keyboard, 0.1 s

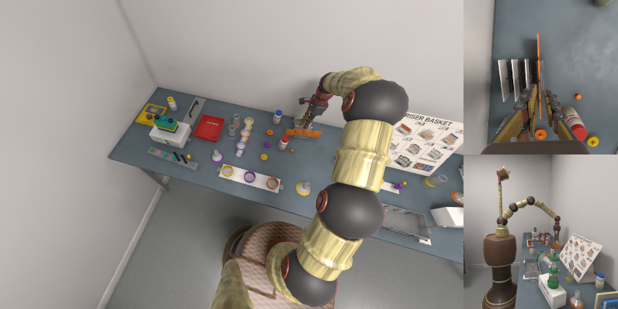R 416 773 602, 0 100 -1, -8 -1 -100, 14. Base. Camera 895, 0 88 47, 100 0 0

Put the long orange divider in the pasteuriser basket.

-
